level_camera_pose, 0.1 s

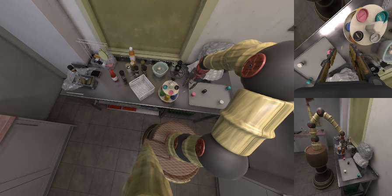R 342 726 390, -1 100 0, -76 -1 65, 46. Base. Camera 928, 0 93 36, 100 0 0
R586681348499600500424499565046 B500500500

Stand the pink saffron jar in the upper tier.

R597688346500600500420500560046
